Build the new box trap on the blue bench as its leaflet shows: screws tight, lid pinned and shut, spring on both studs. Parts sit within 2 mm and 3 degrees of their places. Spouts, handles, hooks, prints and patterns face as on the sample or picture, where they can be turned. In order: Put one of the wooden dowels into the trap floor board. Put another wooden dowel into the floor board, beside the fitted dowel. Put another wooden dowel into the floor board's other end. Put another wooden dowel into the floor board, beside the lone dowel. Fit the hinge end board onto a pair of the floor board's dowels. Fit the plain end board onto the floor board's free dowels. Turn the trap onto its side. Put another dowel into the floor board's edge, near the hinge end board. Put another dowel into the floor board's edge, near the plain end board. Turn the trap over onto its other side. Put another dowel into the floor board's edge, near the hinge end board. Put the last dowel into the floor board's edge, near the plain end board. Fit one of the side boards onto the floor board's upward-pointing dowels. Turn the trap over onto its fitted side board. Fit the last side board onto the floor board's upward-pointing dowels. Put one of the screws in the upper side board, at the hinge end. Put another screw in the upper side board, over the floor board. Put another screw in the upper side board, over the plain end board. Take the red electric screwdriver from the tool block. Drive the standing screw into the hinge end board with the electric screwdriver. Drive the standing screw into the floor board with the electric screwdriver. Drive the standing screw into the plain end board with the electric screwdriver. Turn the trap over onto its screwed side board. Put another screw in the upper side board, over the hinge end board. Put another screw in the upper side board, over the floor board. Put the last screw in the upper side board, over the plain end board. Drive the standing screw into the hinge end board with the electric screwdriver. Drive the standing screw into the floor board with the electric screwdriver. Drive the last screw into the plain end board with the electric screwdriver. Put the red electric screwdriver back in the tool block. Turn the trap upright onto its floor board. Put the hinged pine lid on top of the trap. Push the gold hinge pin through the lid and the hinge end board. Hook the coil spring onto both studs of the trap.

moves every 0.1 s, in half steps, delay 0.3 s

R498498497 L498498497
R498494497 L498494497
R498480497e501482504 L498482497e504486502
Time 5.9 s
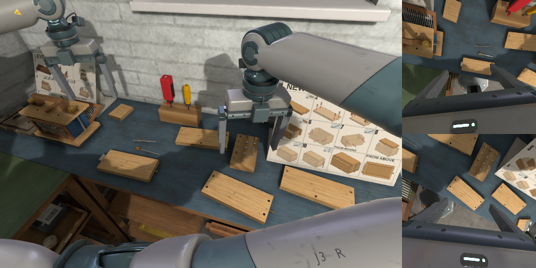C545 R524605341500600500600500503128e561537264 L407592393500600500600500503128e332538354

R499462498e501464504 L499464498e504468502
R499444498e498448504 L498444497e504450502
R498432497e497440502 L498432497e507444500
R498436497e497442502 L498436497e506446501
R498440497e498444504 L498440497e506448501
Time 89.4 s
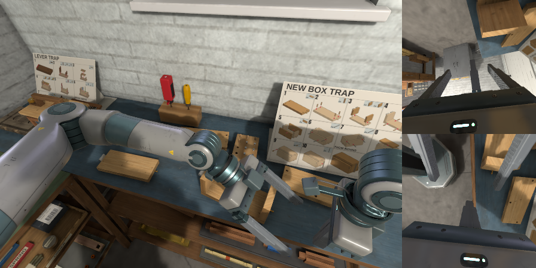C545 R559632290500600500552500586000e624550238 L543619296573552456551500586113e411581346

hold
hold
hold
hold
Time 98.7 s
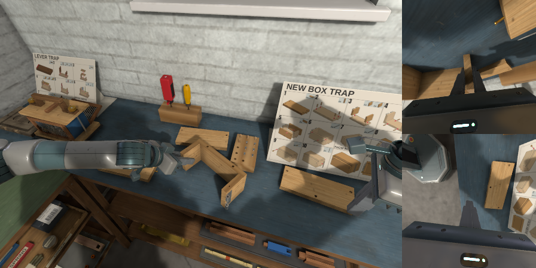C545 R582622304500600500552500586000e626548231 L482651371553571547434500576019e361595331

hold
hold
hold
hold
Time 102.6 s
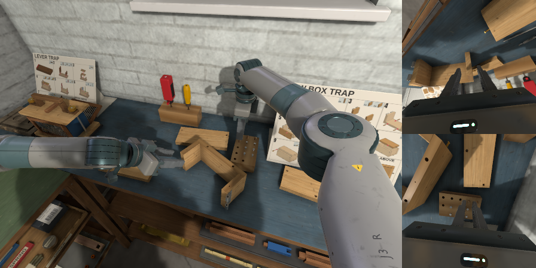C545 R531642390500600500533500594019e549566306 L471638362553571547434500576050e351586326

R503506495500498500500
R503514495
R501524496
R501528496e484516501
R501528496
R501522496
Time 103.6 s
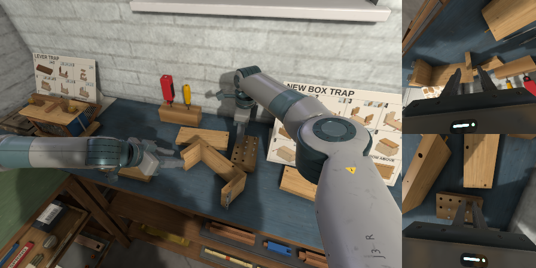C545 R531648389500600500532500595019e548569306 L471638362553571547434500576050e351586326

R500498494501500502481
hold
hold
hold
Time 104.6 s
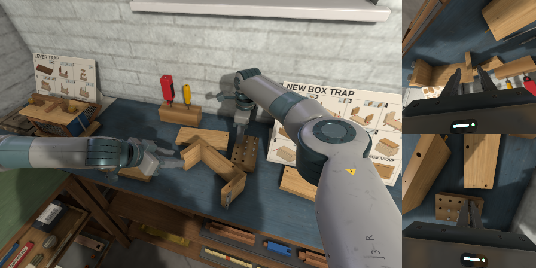C545 R531649389499600500532500595006e549569306 L471638362553571547434500576050e351586326

R494438475
R487450456
R478462429e573454473
R473468406e582452468
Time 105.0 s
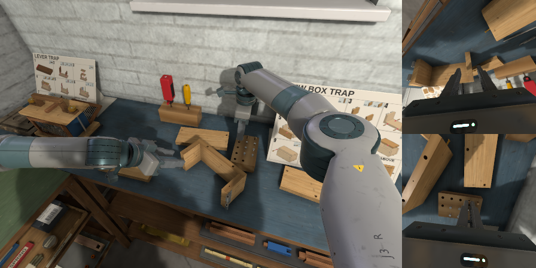C545 R531642389500600500532500595006e551566306 L471638362553571546434500576050e351586326

R465466383
R459462366
R456462363
R459464370
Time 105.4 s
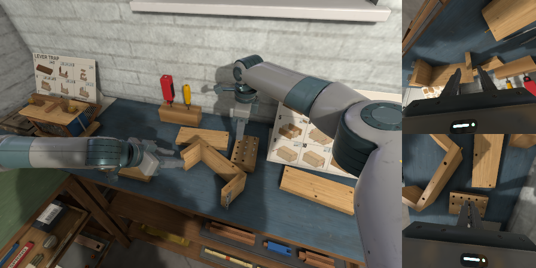C545 R528635380500600501532499595006e563558302 L471638362553571546434500576050e351586326

R468472397e539470472
R477480425
R487486456
hold
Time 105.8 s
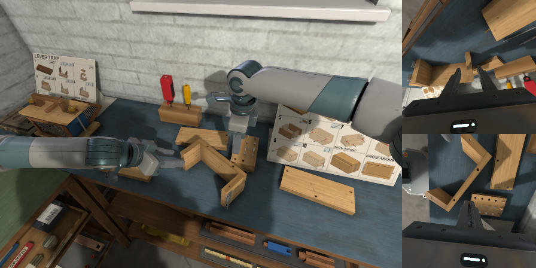C545 R521629359500600501532499595006e577550294 L471638362553571546434500576050e351586326

hold
hold
hold
hold
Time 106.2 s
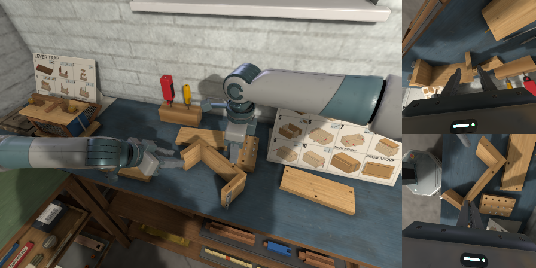C545 R518627349500600500532500595006e580547292 L471638362553571546434500576050e351586326

hold
hold
R502500499
hold
hold
R499498498
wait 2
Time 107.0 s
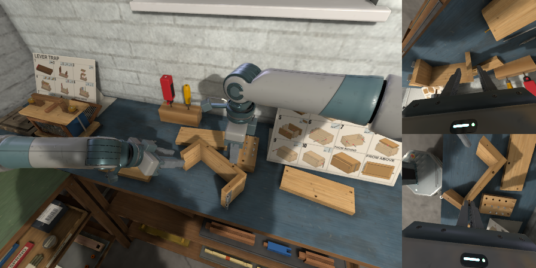C545 R518627349499600500532500595006e580547292 L471638362553571547434500576050e351586326

R503506497
R503514497502500499500
R503520497
R501520497
R501516497
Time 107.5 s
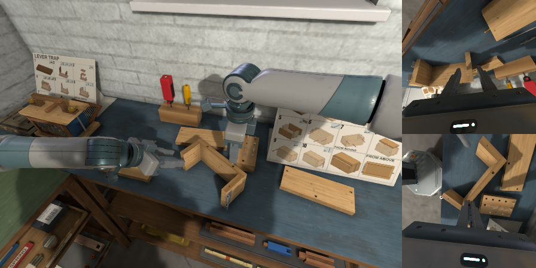C545 R517627350500600500532500595006e580547292 L471638362553571547434500576050e351586326

R501512497
R501506497
hold
hold
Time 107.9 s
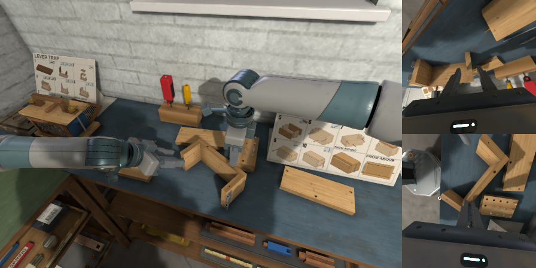C545 R518631350500600500532500595006e580549292 L471638362553571547434500576050e351586326

R501506497
R501512497
R501518497
R501522497
R501524497
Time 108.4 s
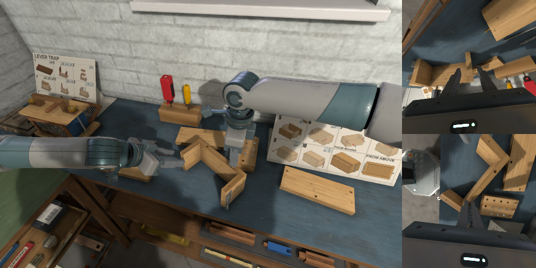C545 R518632350500600500532500595006e580549292 L471638362553571547434500576050e351586326

R501524497
R501522497
hold
hold
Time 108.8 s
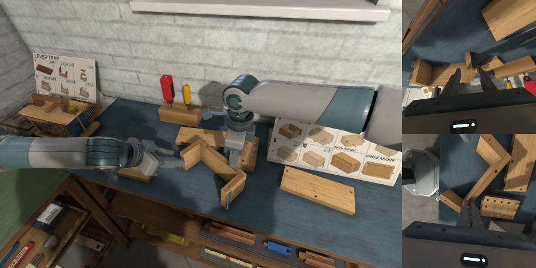C545 R518634350500600501532500595006e580551293 L471638362553571547434500576050e351586326

hold
R501518496
R501522496
R501526497
R501528497
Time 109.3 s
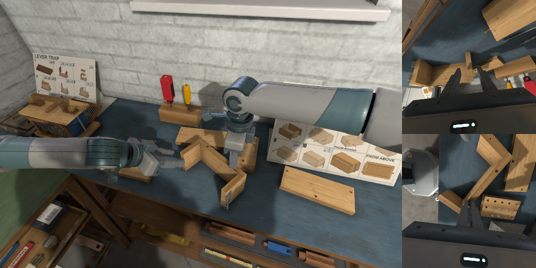C545 R518634350500600501532499595006e580552293 L471638362553571547434500576050e351586326

hold
hold
hold
R501516497
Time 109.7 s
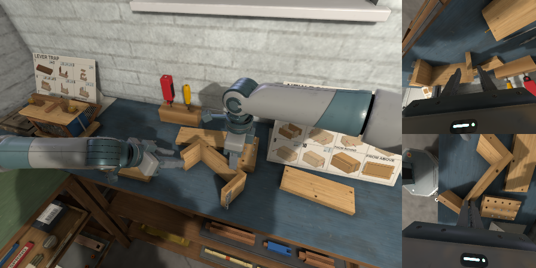C545 R518635350500600501532499595006e580552293 L471638362553571547434500576050e351586327

R501510497
R501504497
R501498497
R501498497502500499500
R501498497502500499513e498496501
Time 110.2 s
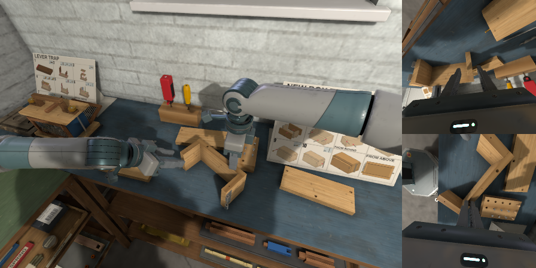C545 R518636350500600501532499595006e580552293 L471638362553571547434500576050e351586327

Re496494501
hold
hold
hold
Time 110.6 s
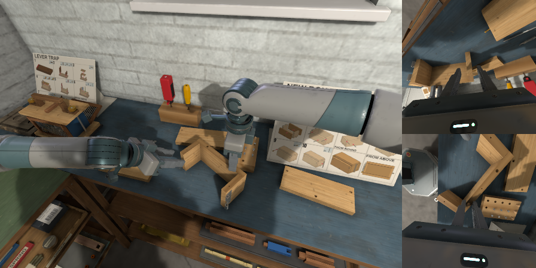C545 R518636350500600501532499595019e580552293 L471638362553571546434500576050e351586326

hold
R501484497
R501470497 L501498497
R504460505501502502500
R509460514501508502500
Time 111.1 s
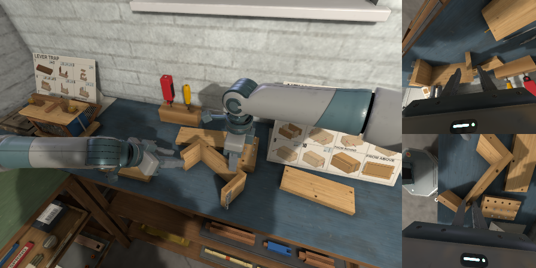C545 R518635350500600501532499595019e580551293 L471638362553571547434500576050e351586326

R522470539503520501500
R535484566505532503500
R551498597506548504500e478516516
R563510620506560506500e466528524
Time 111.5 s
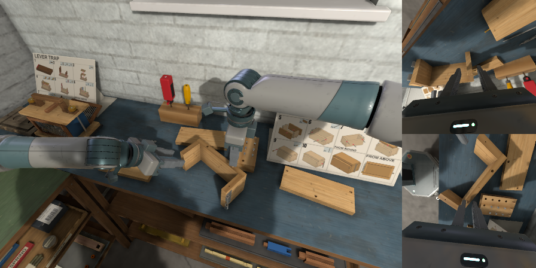C545 R518630351500600501533499594019e580549292 L471638362553571547434500576050e351586327

R570528633507568508500e452542533
R570546633509570508500e443558536
R565558624509566508500e431568540
R558556609509560508500e423566541
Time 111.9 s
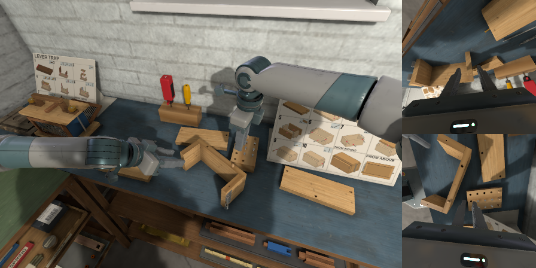C545 R527629368498600504559498581019e577550294 L471638362553571547434500575050e351586326

R544544582506546506500
R531530555506532504500
R516516528
R508506512
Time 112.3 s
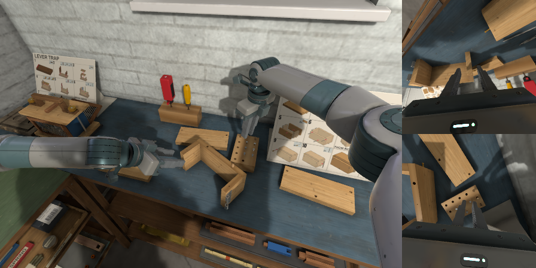C545 R537638389495599509585500553019e567560300 L471638362553571547434500575050e351586326

hold
hold
hold
hold
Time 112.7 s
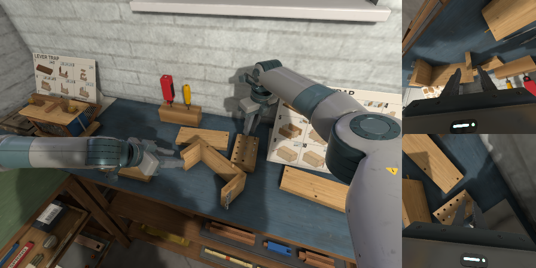C545 R540641394494599511590500545019e560565303 L471638362553571547434500576050e351586327

R501506496
R503516495500502500500
R503526495
R501530496
R501528496
R500524494
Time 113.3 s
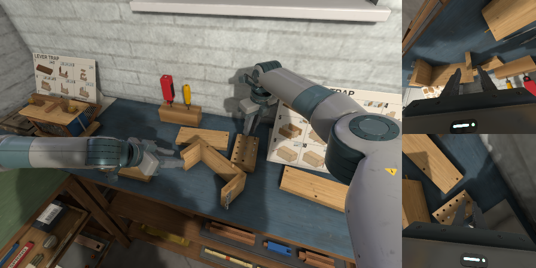C545 R540643394495599511590500544019e560565303 L471638362553571547434500576050e351586326

R501514496
hold
hold
R501498496
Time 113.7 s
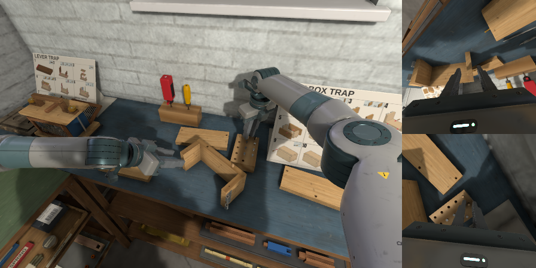C545 R540648394495599511590500544019e559569303 L471638362553571547434500576050e351586327

R501498496502500499481
hold
hold
hold
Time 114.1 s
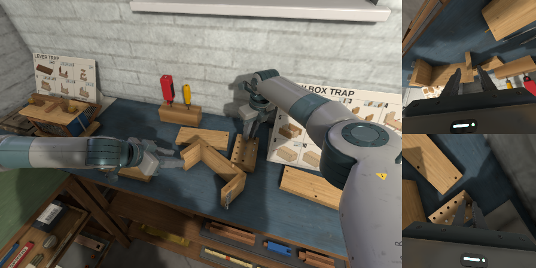C545 R540649394495599511590500544019e559569303 L471638362553571547434500576050e351586327

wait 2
R501482496 L499494496
R501466496 L496488493
R498446494 L493484492
R493436492 L493484492
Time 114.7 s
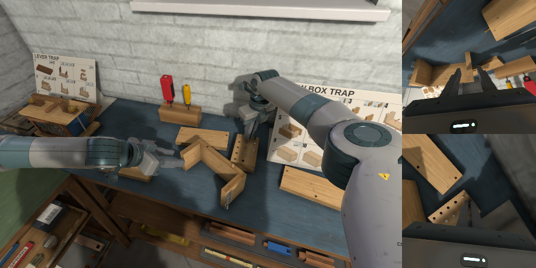C545 R540649394495599512590499544006e560569303 L471638362553571547434500576050e351586326

R475440483e499462503 L496488493
R453452474
R420464455
R392466443
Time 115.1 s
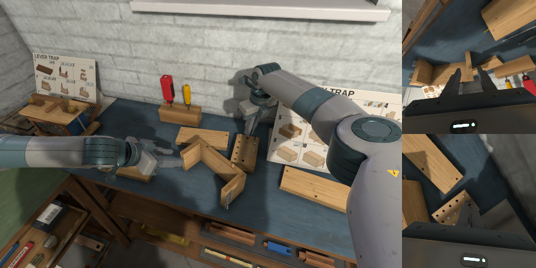C545 R540642394495599512590499544006e561565303 L470636362553571547434500576050e350585326

R371464431
R362460428e480458503
R366464429e470460506
R379466435e465464508
